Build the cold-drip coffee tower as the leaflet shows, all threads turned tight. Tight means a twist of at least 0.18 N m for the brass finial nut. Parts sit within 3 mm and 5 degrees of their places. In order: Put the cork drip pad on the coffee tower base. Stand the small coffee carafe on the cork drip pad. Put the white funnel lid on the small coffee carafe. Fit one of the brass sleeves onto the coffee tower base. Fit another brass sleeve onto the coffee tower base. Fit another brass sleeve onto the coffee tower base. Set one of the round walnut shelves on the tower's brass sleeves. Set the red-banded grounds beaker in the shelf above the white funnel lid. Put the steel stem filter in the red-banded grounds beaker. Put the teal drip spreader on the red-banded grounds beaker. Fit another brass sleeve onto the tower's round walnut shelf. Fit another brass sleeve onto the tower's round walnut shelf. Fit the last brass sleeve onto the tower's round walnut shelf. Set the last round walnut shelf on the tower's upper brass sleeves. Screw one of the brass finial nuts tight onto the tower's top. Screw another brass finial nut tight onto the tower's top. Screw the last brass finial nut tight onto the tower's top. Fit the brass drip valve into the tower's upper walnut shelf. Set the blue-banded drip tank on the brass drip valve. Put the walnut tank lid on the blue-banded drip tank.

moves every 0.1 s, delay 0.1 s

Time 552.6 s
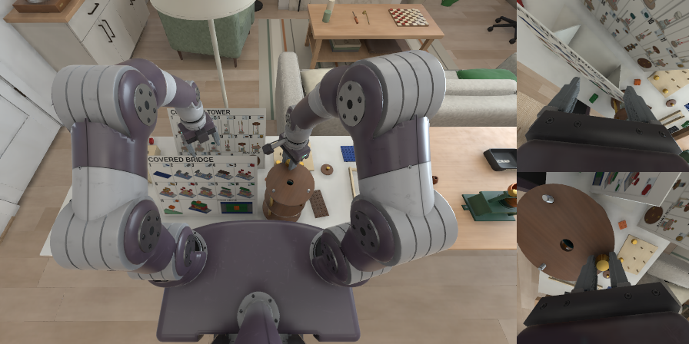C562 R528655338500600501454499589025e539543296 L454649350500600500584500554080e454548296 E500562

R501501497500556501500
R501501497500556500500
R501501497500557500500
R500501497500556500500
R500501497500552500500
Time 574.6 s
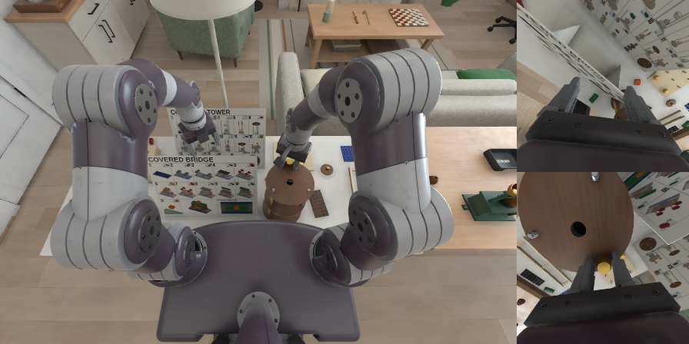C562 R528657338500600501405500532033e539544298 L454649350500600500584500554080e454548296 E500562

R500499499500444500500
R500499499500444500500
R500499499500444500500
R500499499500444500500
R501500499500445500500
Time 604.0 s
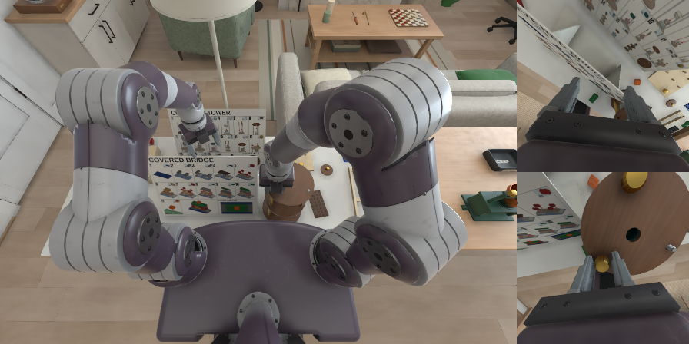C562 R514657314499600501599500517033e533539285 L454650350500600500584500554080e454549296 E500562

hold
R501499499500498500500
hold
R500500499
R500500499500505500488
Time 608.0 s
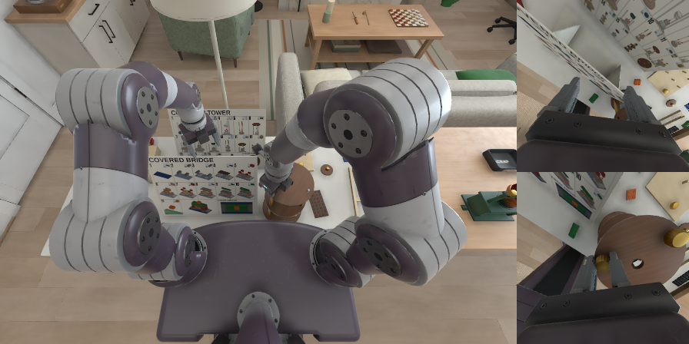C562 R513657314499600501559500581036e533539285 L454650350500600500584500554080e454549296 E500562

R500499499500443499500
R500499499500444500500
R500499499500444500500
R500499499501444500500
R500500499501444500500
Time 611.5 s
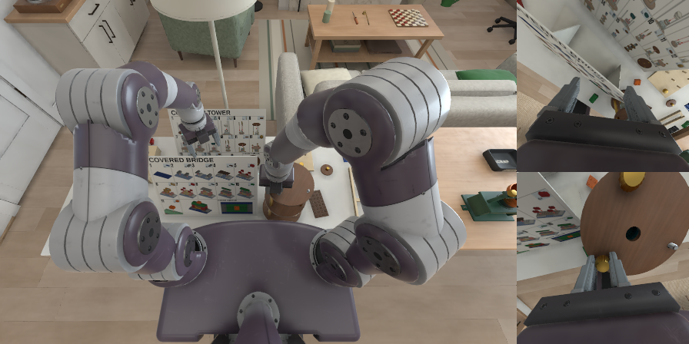C562 R513657314499600501598501482025e533539285 L454650350500600500584500554080e454549296 E500562

R501499499500556501500
R501499499500556501500
R501499499500555501500
R501499499499556500500
R501499499499556500500
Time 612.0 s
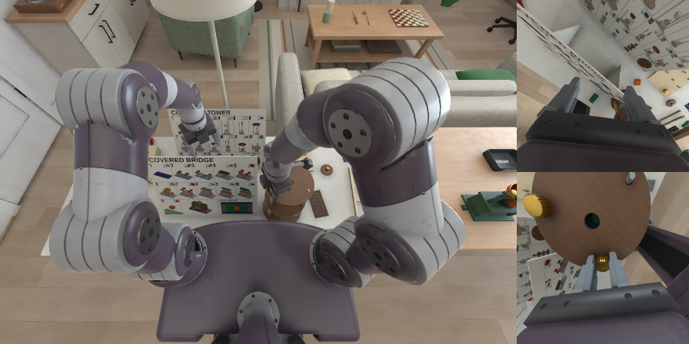C562 R513657314499600501525501403025e533539285 L454650350500600500584500554080e455549296 E500562

R501499499500557501500
R501499499500557501500
R501499499500556500500
R501499499500556500500
R501499499500556501500
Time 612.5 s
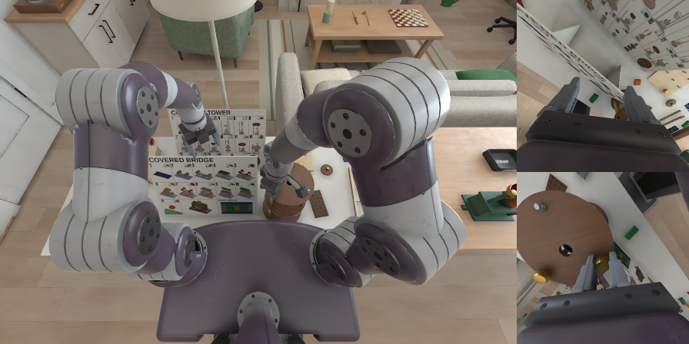C562 R514657314499600501436501423025e533539285 L454650350500600500584500554080e455549296 E500562

R501499499500556501500
R501499499499555501500
R501499499499556501500
R501500499500557501500
R501500499500557500500
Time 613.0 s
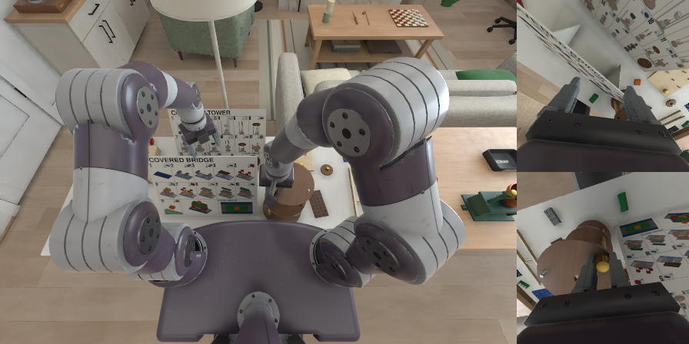C562 R514657314499600501401499516025e533540285 L454650350500600500584500554080e455549296 E500562

R501500499500556501500
R501500499500556501500
R501500499500556500500
R501500499500556500500
R501500499500556500500
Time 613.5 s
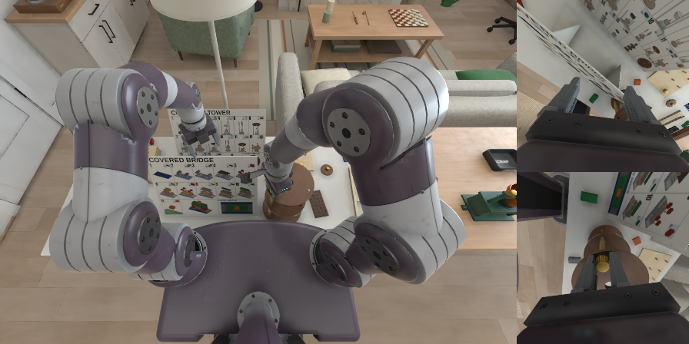C562 R513658314499600501465499594025e532540286 L454650350500600500584500554080e455549296 E500562

R501500499500556500500
R501500499500556501500
R501500499500552501500
R501499499500533500500
R501499499500512500500
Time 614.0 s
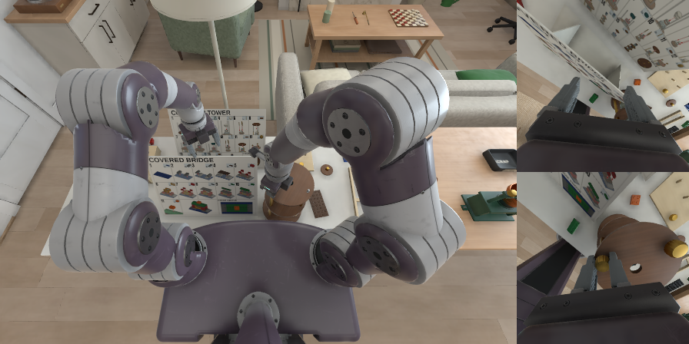C562 R513658314499600501562500579025e532540286 L454650350500600500584500554080e454549296 E500562

hold
hold
R501499499500477500510
R501499499500454500508
R501499499500445500500
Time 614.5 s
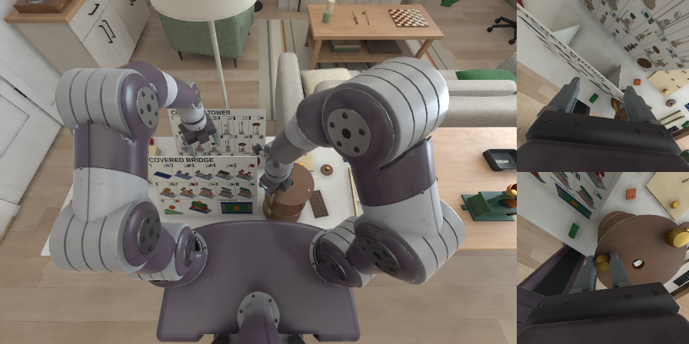C562 R513658314499600501560500580035e532540285 L454650350500600500584500554080e454549296 E500562

R500500499500444500500
R500500499501444500500
R500499499501443500500
R500499499500443499500
R500499499500444499500
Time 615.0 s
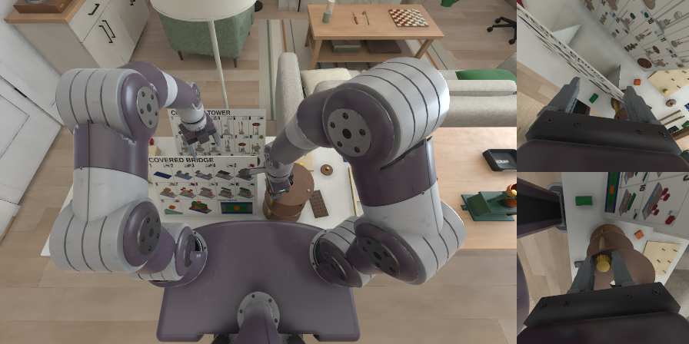C562 R513658314499600501452499588033e532540285 L454650350500600500584500554080e454549296 E500562

R501500499500444500500
R501500499500444500500
R500499499500444500500
R500499499500444500500
R500499499501444500500
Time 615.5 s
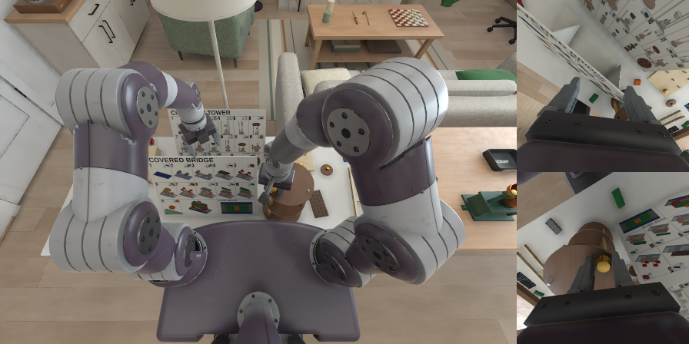C562 R513658314499600501401499513033e532540286 L454650350500600500584500554080e454549296 E500562

R501500499501444500500
R501499499500444499500
R501499499500444499500
R500499499501444500500
R500500499501444500500
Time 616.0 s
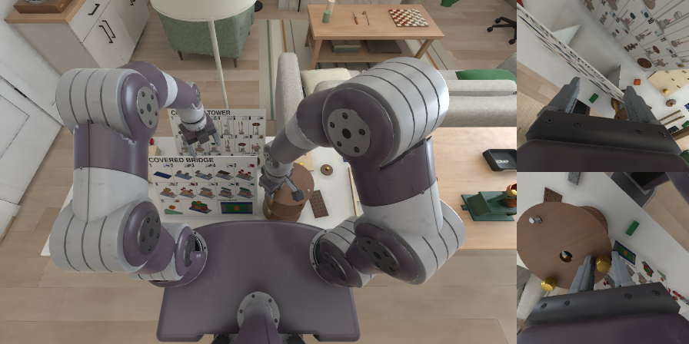C562 R514658314499600501448500415033e532539285 L454650350500600500584500554080e454549296 E500562

R500500499500445499500
R500499499500443499500
R500499499500444500500
R501499499500445500500
R501500499501444500500
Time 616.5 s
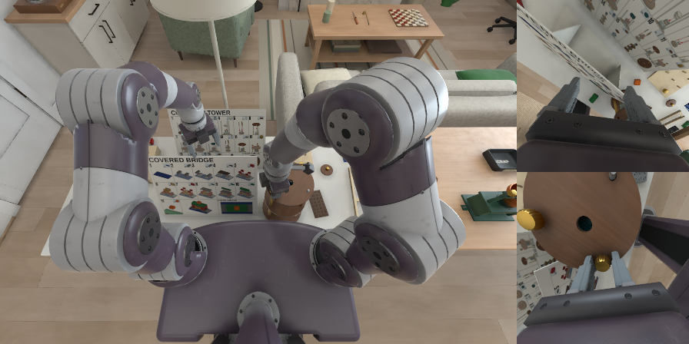C562 R513658314499600501537501407033e532540285 L454650350500600500584500554080e454549296 E500562

R500500499501444500500
R500499499500444500500
R500499500500444500500
R501499499501444500500
R501499499501448500500
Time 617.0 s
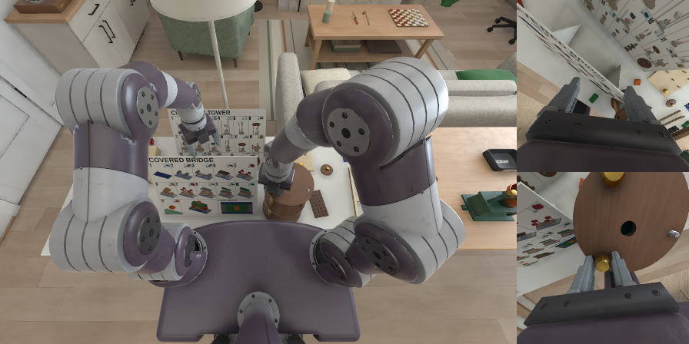C562 R513658314499600501600501497033e532540285 L454650350500600500584500554080e454549296 E500562

R500499499500467500500
hold
hold
R501500499
R501500499500504500481
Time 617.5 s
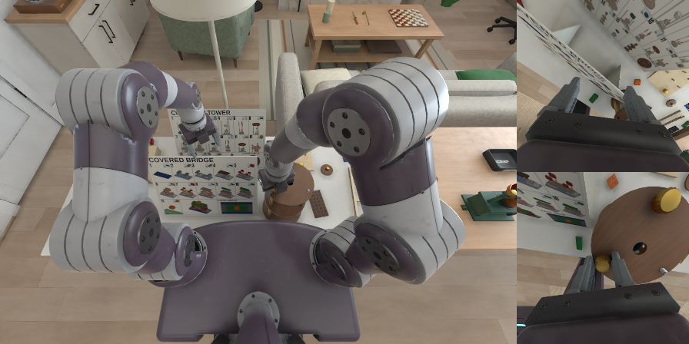C562 R513658314499600501593501536033e532540286 L454650350500600500584500554080e454549296 E500562

R501499499500523500500
R501499499500543500500
R501499499500554500500
R501499499500555500500
R501499499500555500500
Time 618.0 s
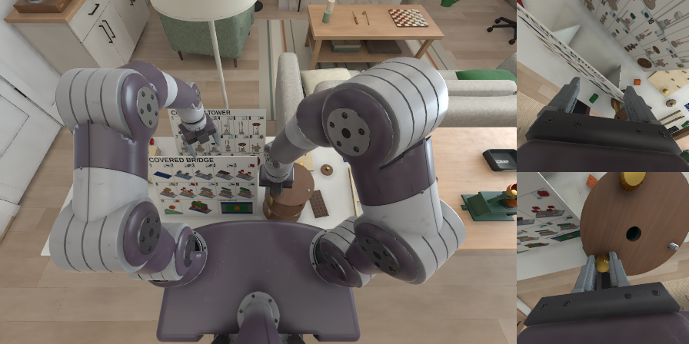C562 R514658314499600501599501483025e532540286 L454650350500600500584500554080e455549296 E500562

R501499499500555500500
R501499499500556501500
R501499499500556501500
R501499499500555500500
R501499499500555500500
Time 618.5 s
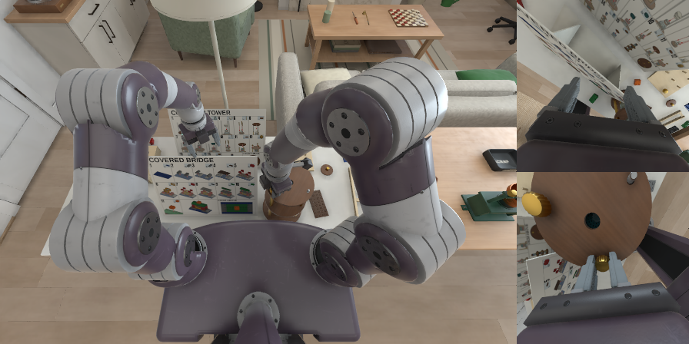C562 R513658314499600501536501407025e532540286 L454650350500600500584500554080e455549296 E500562

R501499499500556501500
R501499499500555501500
R501499499500551500500
R501499499500546500500
R501499499500538501500
